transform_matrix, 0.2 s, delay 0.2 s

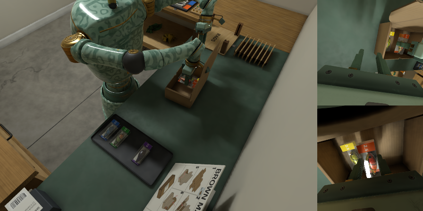R 523 80 65, 0 -1 -100, 14 -99 1, 39. L 466 281 144, 20 -33 -92, 6 -94 34, 35. Base. Camera 817 -554 817, -35 45 -82, 79 62 0
right matrix: 0.990 0.139 -0.003 0.523 0.139 -0.990 -0.012 0.080 -0.005 0.011 -1.000 0.065; gripper: 0.039
left matrix: 0.978 0.060 0.200 0.466 0.125 -0.937 -0.327 0.281 0.168 0.345 -0.924 0.144; gripper: 0.035
base: 0.000 0.000 0.000

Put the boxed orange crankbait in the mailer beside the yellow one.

right matrix: 0.990 0.144 0.000 0.523 0.144 -0.990 -0.007 0.079 -0.001 0.007 -1.000 0.022; gripper: 0.036
left matrix: 0.978 0.060 0.200 0.466 0.125 -0.937 -0.327 0.280 0.168 0.345 -0.923 0.145
